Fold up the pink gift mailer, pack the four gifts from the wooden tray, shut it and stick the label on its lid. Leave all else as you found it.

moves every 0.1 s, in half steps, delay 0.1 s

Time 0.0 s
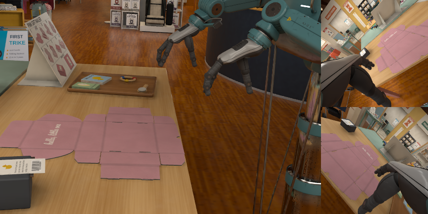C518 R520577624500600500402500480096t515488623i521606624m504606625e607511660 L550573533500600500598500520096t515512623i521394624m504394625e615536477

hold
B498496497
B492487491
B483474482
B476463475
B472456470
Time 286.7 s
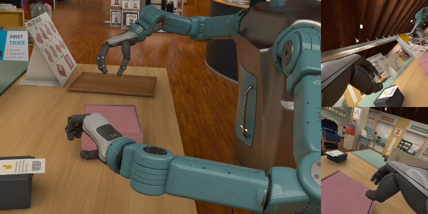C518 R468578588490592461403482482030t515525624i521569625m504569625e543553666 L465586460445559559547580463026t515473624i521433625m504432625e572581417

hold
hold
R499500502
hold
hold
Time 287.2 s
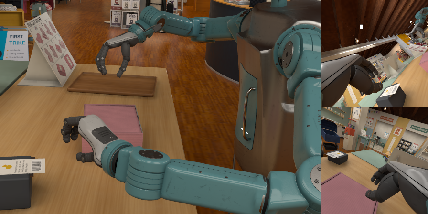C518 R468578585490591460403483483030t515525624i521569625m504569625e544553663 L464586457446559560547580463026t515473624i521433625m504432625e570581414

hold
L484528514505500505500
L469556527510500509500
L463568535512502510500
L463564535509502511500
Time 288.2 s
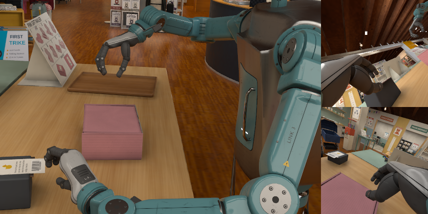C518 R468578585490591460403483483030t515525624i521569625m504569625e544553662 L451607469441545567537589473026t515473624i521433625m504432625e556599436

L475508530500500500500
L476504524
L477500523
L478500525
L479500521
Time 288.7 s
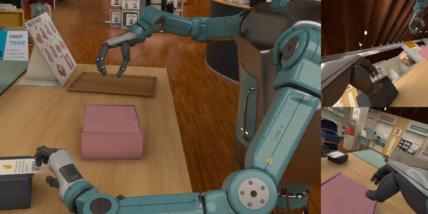C518 R468578585490591460403483483030t515525624i521569625m504569625e544553662 L444610477440544567536589473026t515473624i521433625m504432625e548599442

L486500513
hold
hold
hold
Lt500496500i500505500m500505500
hold
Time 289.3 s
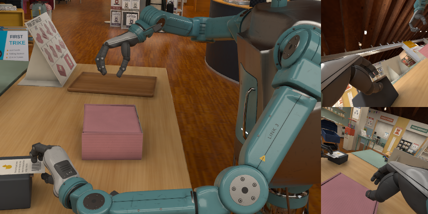C518 R468578585490591460403482483030t515525624i521569625m504569625e544553662 L441610480440545567536589473026t515473624i521433625m504432625e545599445

Lt500496500i500505500m500505500
Lt500496500i500505500m500505500
Li500505500m500505500
Lt500496500i500505500m500505500
Lt500496500i500506500m500505500
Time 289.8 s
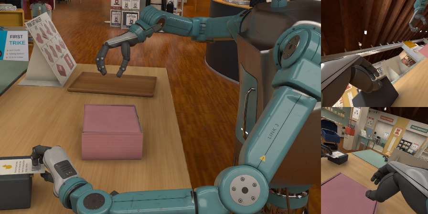C518 R468578585490591460403483483030t515525624i521569625m504569625e544553662 L441610480440545567536589473012t515468624i521441626m504440625e545599445

Lt500496500i500506500m500505500
Lt500496500i500506500m500505500
Lt500496500m500501500
L500500500t500498500i500502499
Lt500496498i499505498m500503498
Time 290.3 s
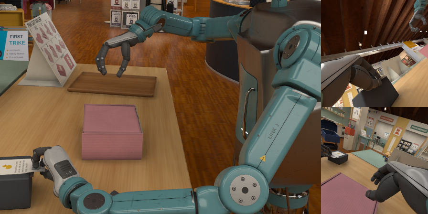C518 R468578585490591460403482483030t515525624i521569625m504569625e544553662 L441610480440545567536589473001t515463625i521448626m504446626e545599445

Lt501491497i499507497m500505498
Lt501487495i499508497m500505498
hold
L502498501i500506497
L508490500
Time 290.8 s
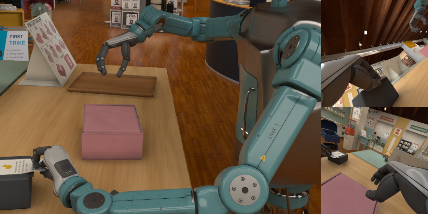C518 R468578585490591460403482483030t515525624i521569625m504569625e544553662 L441609480440544567536589473000t515463624i521451625m504447625e545599445

L512480501t502487495
L512468501
L506462502
L501458502
L500456500e503486476
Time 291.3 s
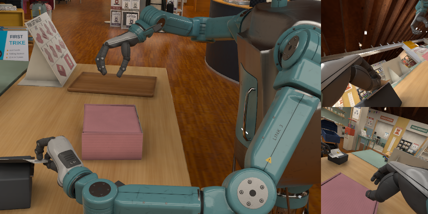C518 R468578585490591460403482483030t515525624i521569625m504569625e544553662 L443603480440545566536589473000t515462624i521453624m504448625e549599441

L500454500
L511460484500500500500
L531468463497500497500
L547472445495500496500
L551472440495500496500t503488496i499503498
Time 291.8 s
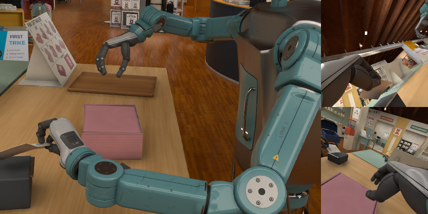C518 R468578585490591460403483483030t515525624i521569625m504569625e544553662 L446592477441546566537588472000t515462623i521453624m504448625e552595433

L550472442497500495500e549470445
L550472442495500495500
L549474439495502496500
L548474441495502496500
L537480457497500497500
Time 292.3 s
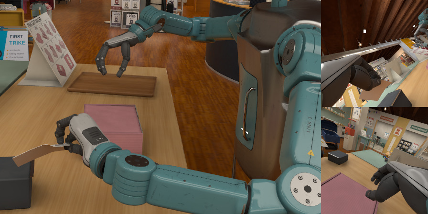C518 R468578585490591460403482483030t515525624i521569625m504569625e544553662 L460585460443552563541585467000t514462624i521453624m504448625e566587419

L518490480499500498500
hold
L500500500
hold
L500500500
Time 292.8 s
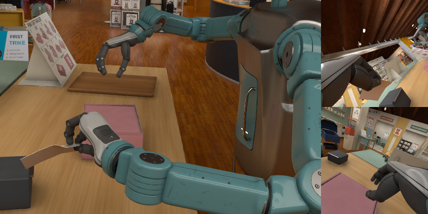C518 R468578585490591460403483483030t515525624i521569625m504569625e544553662 L465582455444554563542584466000t514462624i521453624m504448625e571584415

B499497502
B497492506
B494484511
B491475517
B488466524
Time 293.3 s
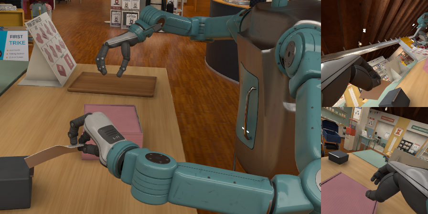C518 R468578586491591460403483482030t515525624i521569625m504569625e543553665 L468583456443554562543584467000t514462624i521453624m504448625e574584419

B486459529
B484453533
B483448537
B481443541
B480440543
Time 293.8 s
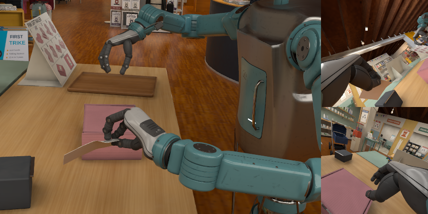C518 R470578595496591459406483470030t515525624i521569625m504569625e534553682 L485583465436554555547584472000t514462624i521453624m504448625e594584441

B480437545
Lt504488496i500502499 B479436546
B479437545
B480438544
B481440543
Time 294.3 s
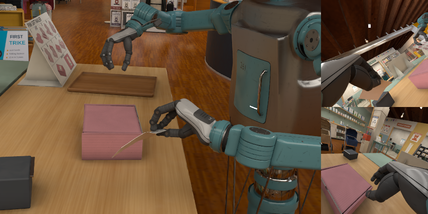C518 R471578607503591459413483454030t515525624i521569625m504569625e519553704 L507582482427554543551584481000t515462624i521453624m504448625e620584477

B481444540
B482449537
B485454533
B487460528
B489468523
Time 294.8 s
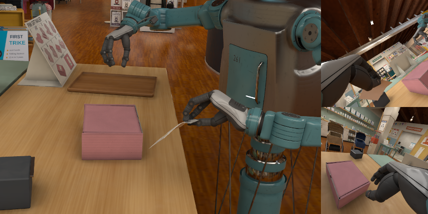C518 R469578618509591460421482442030t515525624i521569625m504569625e502553721 L525582500422554531553584489000t515462624i521453624m504448625e636584512

B491476517
B494484511
Lt505487496 B497493506
hold
hold
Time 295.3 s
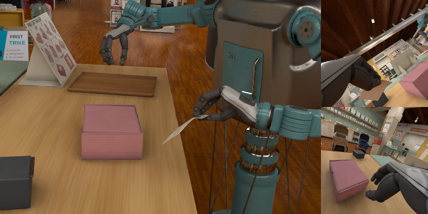C518 R468578623512591461424482437030t515525624i521569625m504569625e495553728 L530582508420554526554584492000t515461624i521453625m504448625e641584527

hold
hold
hold
hold
Rt500505500i500497500m500496500 L475502528508506500500
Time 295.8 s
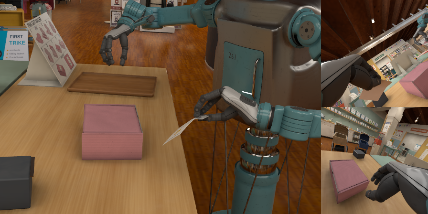C518 R468578622511591461424483437030t515525624i521569625m504569625e495553727 L530582508420554526554584492000t515461624i521452625m504448625e641584526

Rt500506500i500496500m500495500 L450504558515512498500
Rt500506500i500496500m500495500 L438504570517516499500
Rt500505500i500495500m500495500 L441504568519516499500e450516500
Rt500504500i500496500m500495500 L443506569519514499500e449516504
Rt500504500i500495500m500495500 L441506568519514499500e446518507
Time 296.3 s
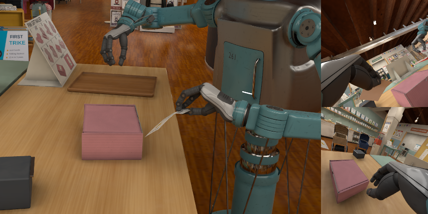C518 R468578622511591461424483437018t515531624i521564625m504563625e495553727 L519583522424550541554584497000t515461624i521452625m504448625e632587527

Rt500504500i500495500m500494500 L440504570517516499500
Rt500504500i500495500m500494500 L440504570517516499500
Rt500505500i500495500m500494500 L441506568519514499500
Rt500505500i500495500m500494500 L441506568519514499500
Rt500505500i500495500 L441504568517514499500e433512524
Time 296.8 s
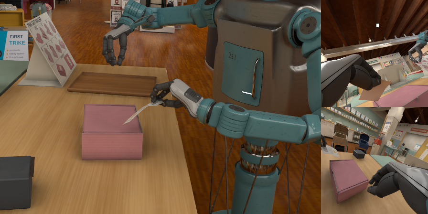C518 R468578622511591461424483437003t515537625i521557625m504554626e495553727 L503584542432542560554584504000t515461624i521452625m504448625e615593531

R498502493t500502500i500497500m500499500 L441504568517514499500e432508526
R493508460t500508497i499494498m500497498 L441506568519514499500e430508534
R484514425t501516494i499489496m501494497 L440506570519516499500e428506540
R479516407t503524489i499484492m501492495 L439506568517516499500e425502543
R482516403t502517493i499489495m500495497 L444510565517514499500e431498545
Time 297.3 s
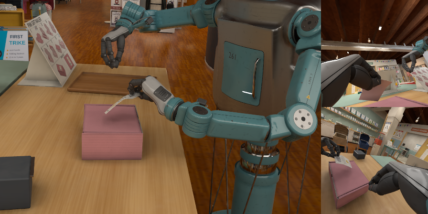C518 R466580614512591461424483437000t515543624i521552625m504549625e491557719 L487585561442531575556582510000t515461624i521452625m504448625e596595539

R481516405t501507497i498495497m500498499 L468526541511508497500
R481518405t500499500i497500500m500501501 L490542514503502497500
R481518405i499499500 L501546498500498492500
R481516405 L504542499501500488500
R481516405 L504538501502500486500
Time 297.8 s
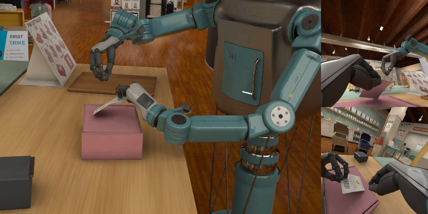C518 R461584588512591461424483437000t515543624i521553625m504550625e485564693 L480593570448526581560579513000t515461624i521452625m504448625e586596547

R482516412 L504534499502500486500
R489510445 L504520499
R495502482
L499500502
hold
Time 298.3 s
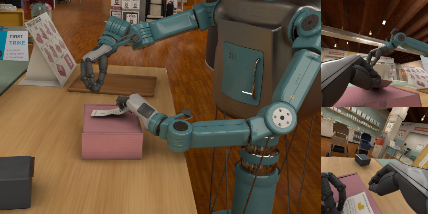C518 R458587571512591461424483437000t515542624i521552626m504550625e486564675 L481600571450529582566573514000t516461624i521452625m504448625e588597547

R502504501 L501500498500498500500
R512520501 L504500499504492499500
R522538504t500502499 L506502500510488501500t504487495
R528546504e507520512 L506502500514486502500
R526546503500498500500 L506502500512486503500
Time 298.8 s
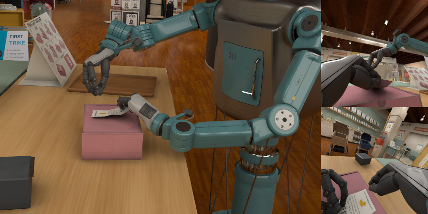C518 R460591571511591461424483437000t515542624i521552626m504550625e487567676 L481600570446527580566573520000t516461624i521452625m504448625e590599549

R518540503 L506500502508490502500
R508536502
R504530501t501503500i499497499 L500500500
R502526501
R500524500
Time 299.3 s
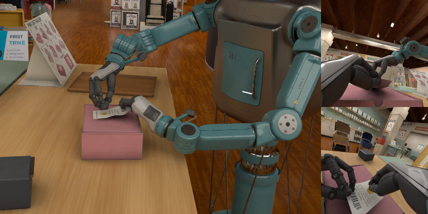C518 R464602572512591461425483436000t515542624i521552626m504550625e489572678 L482600571440521577563572529000t516461624i521451625m504448625e594602552

R500520500
R500512500t500502499i500498499
hold
hold
Ri500498499 Lt501493498i500502499m500502499
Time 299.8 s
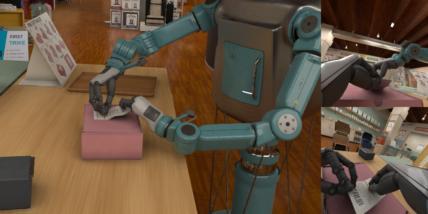C518 R464605572511591460425482437000t515542624i521553625m504549624e489573678 L482600570440521577563572529000t516460624i521451625m504448625e593602552

Lt499500500i500499500m500500501
Lt500501500m500499500
Lt500501500i500498501m500498500
Lt501501499i500496501m500497499
Lt501502500i500495502m500496500
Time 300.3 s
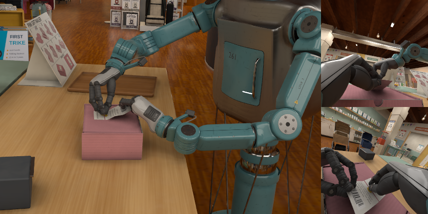C518 R464605572511591461425482436000t515542624i521553625m504549624e489573678 L482600570440521577563572529000t515463624i521452625m504447625e593602552

Lt501510500i500487500m500491500
Lt500514500i500483501m500490500
Lt500515500i500487499m500492500
Lt501511500i500494500m500496501
hold
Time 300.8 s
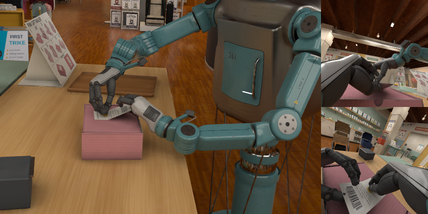C518 R464605572511591461425482436000t515542624i521553625m504549624e489573678 L482600571440521577563572529024t514475624i521436626m504436624e593602552

Lt503504501
Lt503501501
Lt503500501
L500500500t503498501
Lt503498500
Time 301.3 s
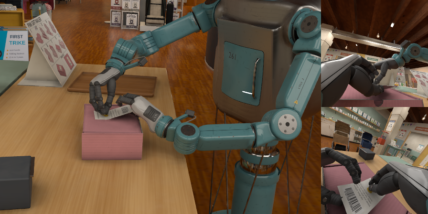C518 R464605572512591461425482436000t515542624i521553625m504548624e489573678 L482600570440521577563572529031t514480624i521434626m504435625e593602552

Lt502497500
Ri500497499
Lt501498500
Lt501498500
hold
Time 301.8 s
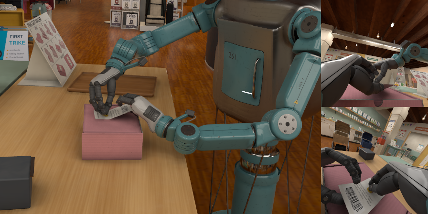C518 R464605572512591461425482436000t515542624i521552625m504548624e489573678 L482600571440521577563572529027t516477625i521434626m504435625e593602552

Lt500498500
L501500498
L502500499
Lt499499500
L502500499t499500499
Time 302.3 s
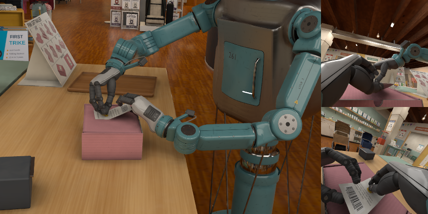C518 R464605572512591461425482436000t515542624i522552625m504548624e489573678 L482600571440521577563572529025t516475625i521434626m504435625e594602552

L502502499t499499500
L502502499t499498500
L503500497
L505500497t500498500
L507500498
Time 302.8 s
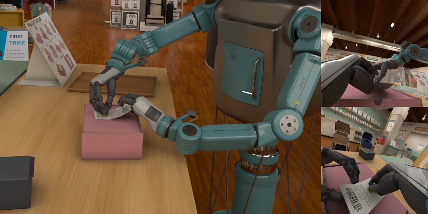C518 R464605572512591461425482436000t515542624i522552625m504548624e489573678 L483600570440521577563572529023t515473625i521434626m504435625e595602552

L507500496
L510500495
L510500495
L507502496
hold
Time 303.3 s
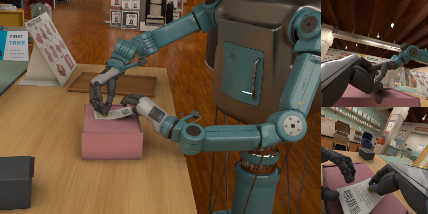C518 R465605572512591461425482436000t515542624i522552625m504548624e489573678 L486600569440521577563572529022t515472624i521434626m504435625e597603551

hold
hold
R496492499 L531484486t500505500i500496500m500495500
R500480500 L563470468t500510500i500490500m500490500
R524478503 L577462456t500515500i500485500m500485500
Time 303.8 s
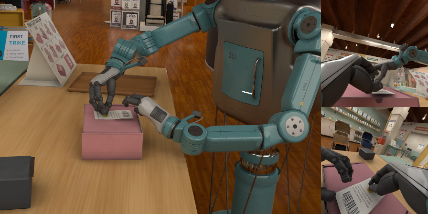C518 R464605572512591461425483436000t515542624i522552625m504549625e489573678 L488599568440521577563572529024t515473624i521434626m504434625e600603550

R548494507 L577460449t500517500i500483500m500483500
R538516507 L574460444t500518500i500483500m500483500
R516528502t501502499 L574458438t500518500i500483500m500483500
R504522499m500499500 L574458436t500518499i500484499m500483499e561484476
R502506501 L570460439t500514498i500489498m500485499e553486482
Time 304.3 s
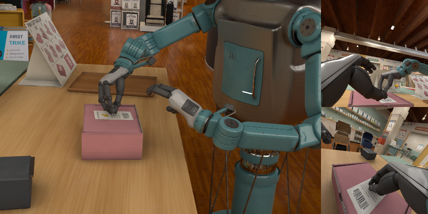C518 R471605573512591461425482437000t515542624i522552625m504549625e490575680 L509588553440522577563572529075t515498625i521408626m504408626e620600540

R504492501 L542476462i500492498e532490488
R510480501
R532480503e497494503
R552494507e502504507 Lt500501500
R542516506 L500500500
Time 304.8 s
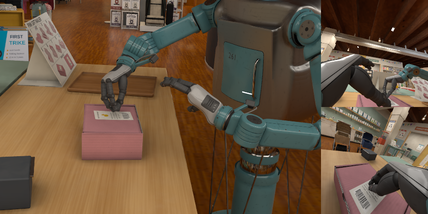C518 R475602573512591461425482437000t515542624i522552625m504549625e490575680 L519582545440521577563572529096t515512623i521394624m504394625e628598537

R518530503
R504522501
R500510500
hold
hold
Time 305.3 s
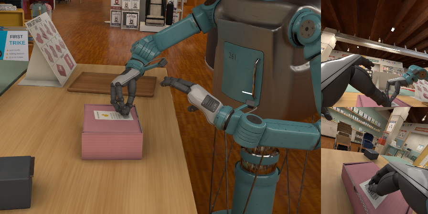C518 R480605574511591460425482437000t515542624i522552625m504549624e491578681 L519582545440521577563572529096t515512623i521394624m504394625e628598537

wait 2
R502492501t500495501i500505501m499508502
R500476500t499466503i501535502m499538503
R498462499t500434492i503564491m499567492
R498460506t498434484i499564482m501566483
R490458535t498456482
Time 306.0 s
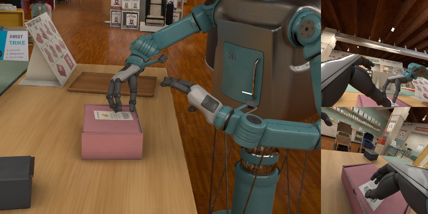C518 R480601574512591461425482436062t515509627i523586627m503586627e490576681 L519582545440521577563572529096t515512623i521394624m504394625e628598537

R481454565t500480486i498519487
R477452581t502493493m500508494
R477454581t502497496m500504497e491462576
R476456578e494458577
R476454578i500501500
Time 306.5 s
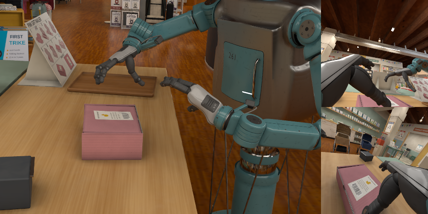C518 R476589590511591461425482437096t515464607i521629607m504630609e487569696 L519582545440521577563572529096t515512623i521394624m504394625e628598537

R477454581
R479458575
R487474546
R496490515
hold
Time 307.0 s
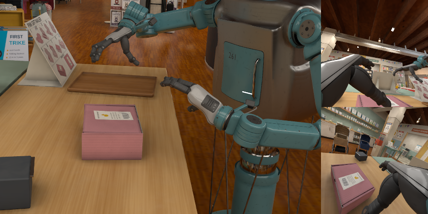C518 R470578609512591461425482437096t515464606i521630607m504630608e489559714 L519582545440521577563572529096t515512623i521394624m504394625e628598537

hold
R494512469t500503503i500497503m500498503
R488524438t500505505i500495504m500495504
R486530425i500495505m500495505
R487530428t500503503i500495504m500494504
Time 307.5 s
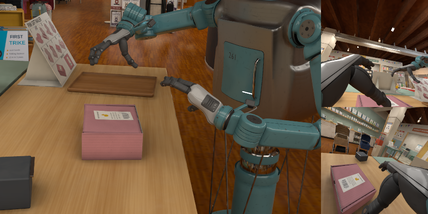C518 R469580603512591461425483436096t515466608i521627609m504628611e488562707 L519582545440521577563572529096t515512623i521394624m504394625e628598537

R488530432t500502502i500495504m500495504
R487528436t500503502i500494504m500495504
R487530442t500503502i500495504m500495504
R490534449t500503502i500495504m500495504
R490536455i500495504m500495504
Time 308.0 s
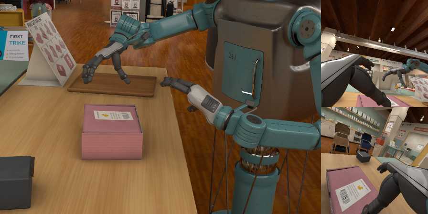C518 R465588585512591461425483436096t515471613i521619616m504620617e486567690 L519582545440521577563572529096t515512623i521394624m504394625e628598537

R491536460t500502502i500494504m500494504e504508464
R491536460t500503502i500493504m500494503
R491534464t500505503i500493504m500494503
R496522478t500505503i500493504m500494503
R498508493t500505503i500493503m500495502
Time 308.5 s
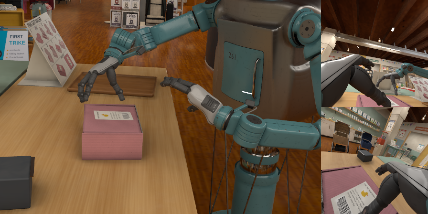C518 R463598573512591461425483436096t515476616i521611622m504611623e488570679 L519582545440521577563572529096t515512623i521394624m504394625e628598537

Rt500504502i500494502m500495501
Rt500504502m500495500
Rt500505503i500496500m500495500
Rt500505503i500494500m500494500
Rt500505502i500494500m500494500
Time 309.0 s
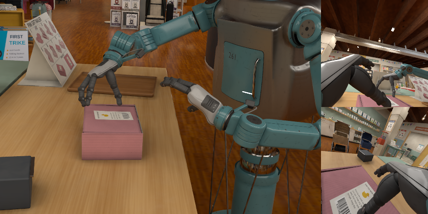C518 R462599572512591461425483436096t515483621i521601625m504603625e488571678 L519582545440521577563572529096t515512623i521394624m504394625e628598537

Rt500506502i500494500m500494500
Rt500505502i500495500m500494501
Rt500505501i500495500m500494500
Rt500508501i500494500m500495500
Rt500506501i500494500m500495500
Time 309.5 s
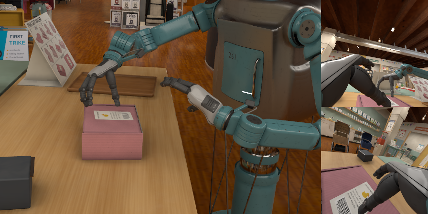C518 R462599572512591461425483436087t515490624i521592625m504593625e488571678 L519582545440521577563572529096t515512623i521394624m504394625e628598537

Ri500494500m500495500
Rt500502499i500494500m500495500
Rt500503499i500495500m500495500
Rt500503499i500495500m500495500
Rt500505500i500495500m500495500
